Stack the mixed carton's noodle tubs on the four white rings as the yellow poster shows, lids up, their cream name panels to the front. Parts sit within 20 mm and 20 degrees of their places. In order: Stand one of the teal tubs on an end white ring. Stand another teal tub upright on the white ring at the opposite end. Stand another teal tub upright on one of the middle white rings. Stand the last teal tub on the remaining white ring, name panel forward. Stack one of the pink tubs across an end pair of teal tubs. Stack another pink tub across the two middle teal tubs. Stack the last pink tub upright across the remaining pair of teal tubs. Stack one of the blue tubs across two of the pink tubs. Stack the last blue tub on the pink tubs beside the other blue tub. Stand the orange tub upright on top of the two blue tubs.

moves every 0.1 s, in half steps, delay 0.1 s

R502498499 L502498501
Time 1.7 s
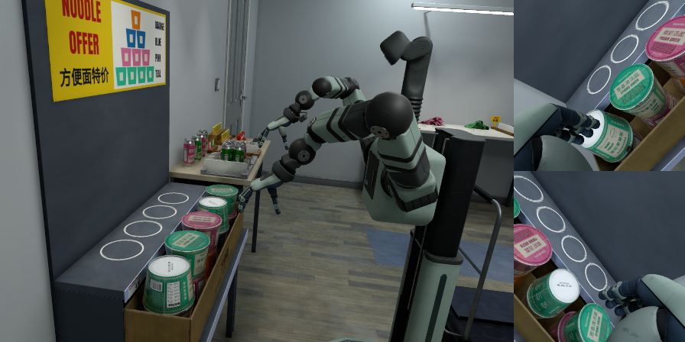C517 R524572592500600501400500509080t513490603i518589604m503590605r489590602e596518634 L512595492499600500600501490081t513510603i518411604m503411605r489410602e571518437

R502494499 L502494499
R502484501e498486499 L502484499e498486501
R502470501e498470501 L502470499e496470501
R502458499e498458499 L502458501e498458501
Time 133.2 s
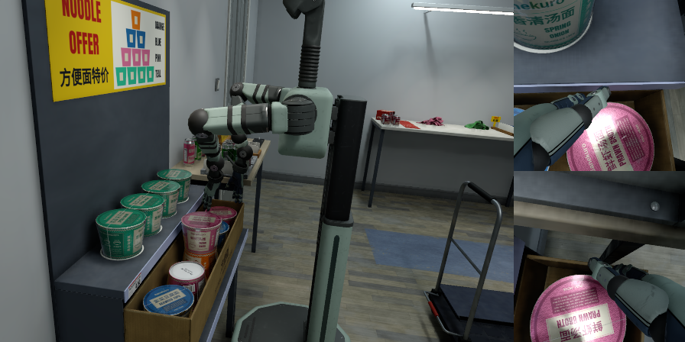C517 R478639637437568462545571554035t557574573i528618584m505624591r481619584e487534676 L473636628546556569565426516037t557426573i528381583m505373588r481380585e465547544

hold
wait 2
L499498496
R499498496 L499498496
R500498494
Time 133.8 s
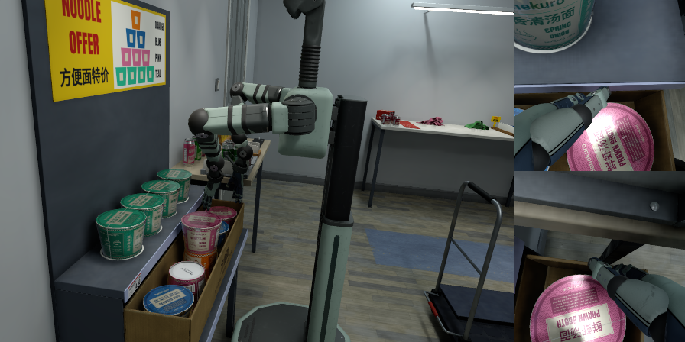C517 R478639637437568462545571554035t557574573i528618584m505624591r481619584e487534676 L473636628546556569565426517037t557426573i528381583m505373588r481380585e465547544

L501498498
hold
hold
hold
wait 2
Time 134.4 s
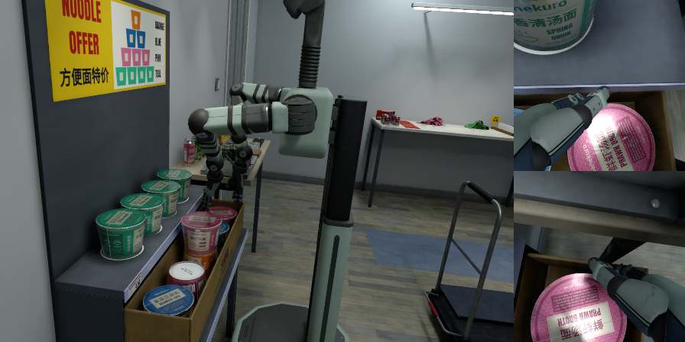C517 R478638637437568462545571554035t557574573i528618584m505624591r481619584e487534675 L472636628546556569565426517037t557426573i528381583m505373588r481380585e465547544

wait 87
R503512497 L502512499
R504526495500498500500 L504526501
R504538495 L504538501
R503544497 L502544499
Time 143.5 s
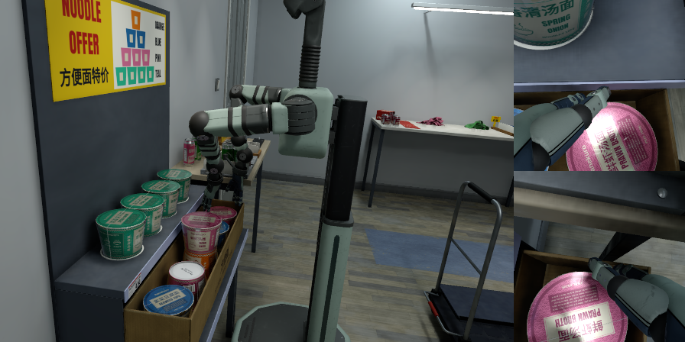C517 R478642636438568462544571554035t557574573i528618584m505624591r481619584e487536675 L473640628546556569565426516037t557426573i528381583m505373588r481380585e465549545

R502544499 L501546498
R502542499 L501542498
R502536499 L504536499
R501526496i500499501m500504495r500497503 L506528500i500498498m500501501r500498498
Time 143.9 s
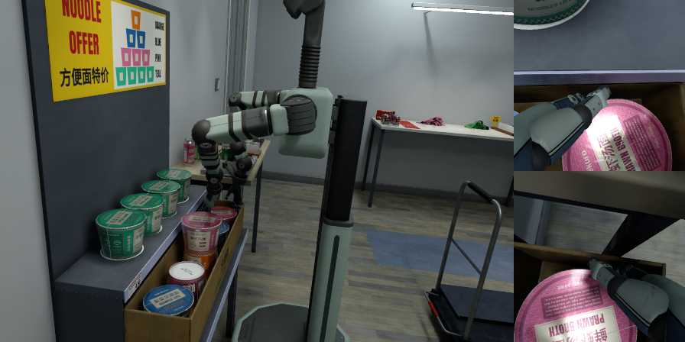C517 R478652636438568462544571554035t557574573i528618584m505624591r481619584e486544674 L472650628546556569565426516037t557426573i528381583m505373588r481380585e467556547

R497514495i499496504m500501498r501494506 L506514502i500501501m500504504r500501501
R496504493i499493506m500498502r501491508 L506504502i499504504m500507507r501504504
R496500493i499491508m500495504r502488509 L506500502i499507506m500510508r501508507
R497498495i498487509m500506493r502485510 L506500502i499506505m500514510r501509507
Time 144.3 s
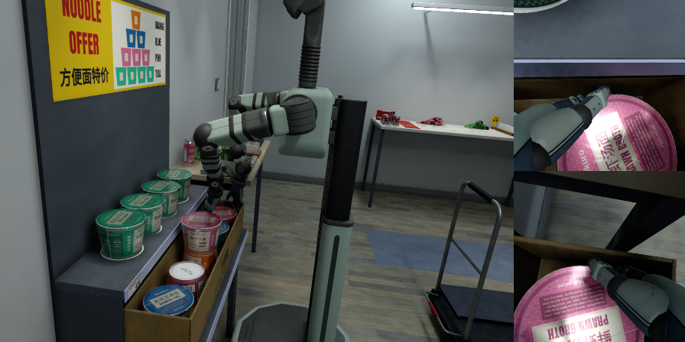C517 R478655635438568462544571555031t557574573i527613588m505623593r482612591e486547672 L473653629546556569565426516033t557426573i528384587m505378593r482383587e469559548

Ri500498502m500507492r500497503 Li501494493m500498498r501511508
Rm500505495r500500501 L510496503r501510507
Rt499501499i500500501m500501499r501499501 Li500495495m500502501r500501501
R497494495t497502499i499496503m500498501r501495503 L506494502502502499500t500499500i500499499m500506504r501502502
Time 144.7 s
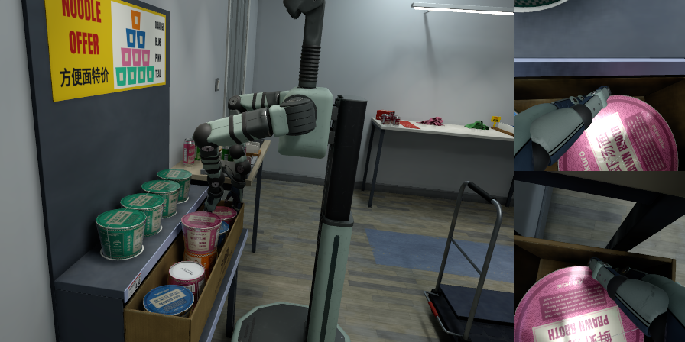C517 R478655635438569462545571555032t557574573i528611590m505626589r482610593e486547672 L473653629545557569566427517034t557426573i528382585m504378593r482389592e469559548

R497488497t497503499 L506486502t498498499i499502501m500507506r501504503
R497480497t496503499m500499501 L506478502t497498499i500502502m500506505r501507505
R497476495m500495504 L505474504t499499500e496492493
R497476495m500494505 L507476504t498499499
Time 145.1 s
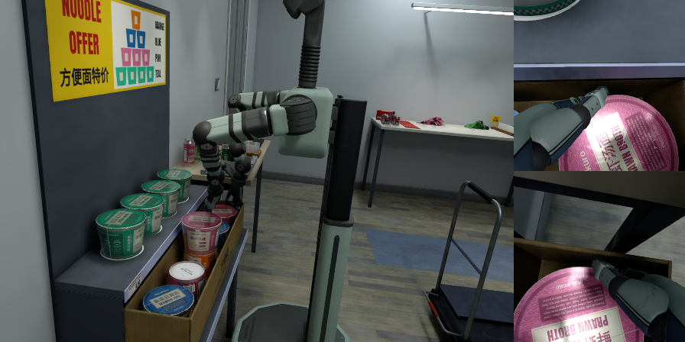C517 R478653635438569462545570555028t554577572i527610591m505624591r482609594e486546672 L473650629545557569566427517029t555424572i528385588m504381595r482390592e468557548

R495482494t499501499 L507484504t497498499
Rt499501499m500495504 Lt499500500r502505503
Rt499501499m500494505 Lt498499499
Rm500494504 Lt497499499
Rt499500500m500495503 Lt497498499r501506504
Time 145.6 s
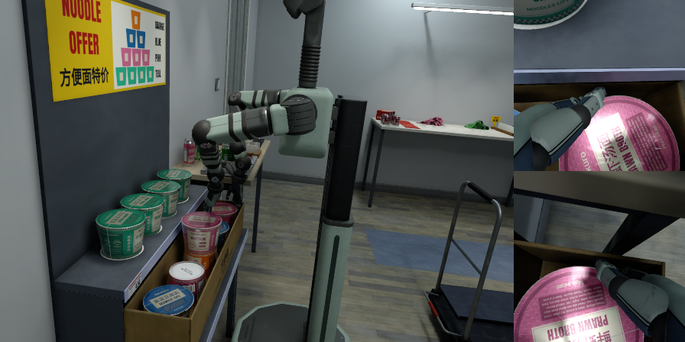C517 R478650635439569462545570555023t552578571i527610591m505617597r482609594e486543673 L473648629545557569566427517028t554423571i528385588m505381595r482390593e467556547

Ri499496503m500496503r501496503 Lt498499499
Rm500495504r501496503 Lt499499500
hold
Rt499500500
Ri498497502m500495503r501496502
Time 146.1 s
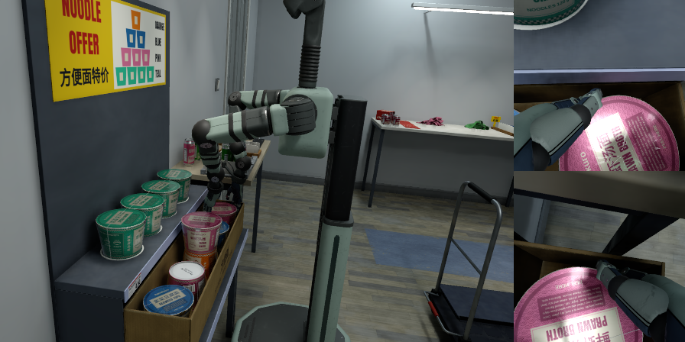C517 R478650636439569462545570555021t551578571i527609592m505616598r483608595e486543673 L473648629545557569566427517026t551421570i528385588m505381595r482390593e467556547

Lm499504503
hold
Lr502506504
hold
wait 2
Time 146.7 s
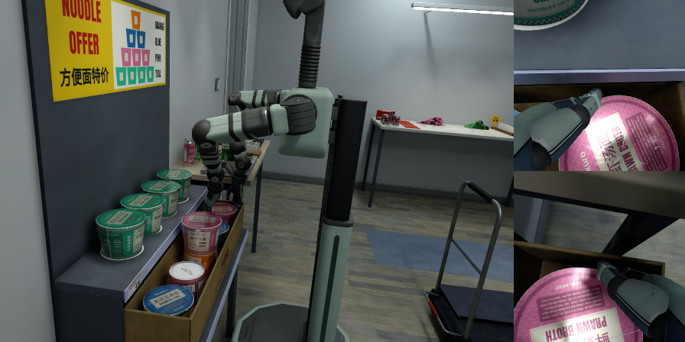C517 R478650636439569462545570555020t550579570i527608592m505615598r483607595e486543673 L473648629545557569566427517025t550421570i528385588m504381595r482390593e467556547

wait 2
R495476494 L509474505
R495454494 L509450505
R495428494i499498502 L509426505
R496408493 L509408505r501506504
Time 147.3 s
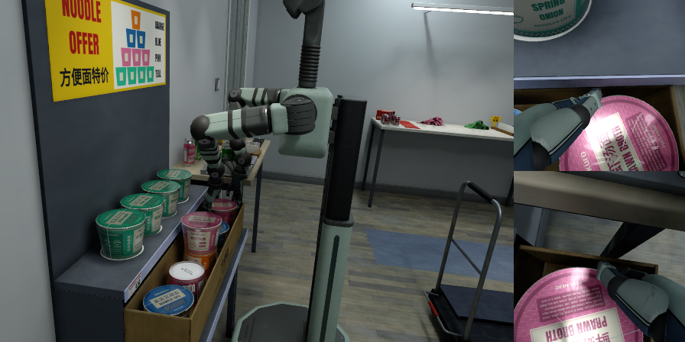C517 R478644636439569462545570555020t550579570i527608592m505615598r483607595e486540673 L473642629545557569566427517025t550421570i528385588m504381595r483390593e466553546

R496398493 L509398505
R495398494i499497502e519416512 L508396502
R492396491499502504500 L506396502
R491396487 L502396499503504497500
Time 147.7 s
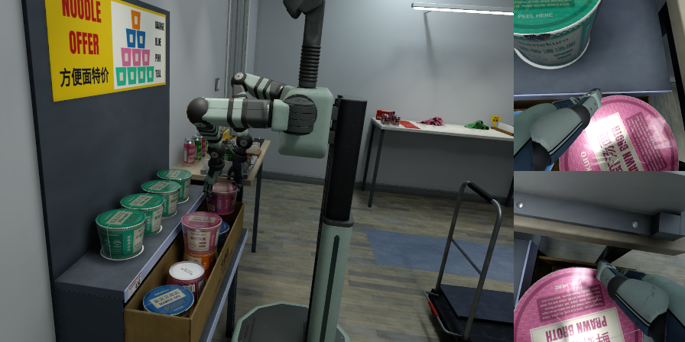C517 R478624636438569462545570555020t550579570i527608593m505615598r483607595e488523675 L473621628545557569566427517025t550421570i528385588m504381595r482390593e464539543

R486396479499504502500 L499394491503506497500e501438469
R479396473499506502500 L492394485502506499500
R475396467497508503500 L484396478502508499500
R469398463497508503500 L480396475503510497500
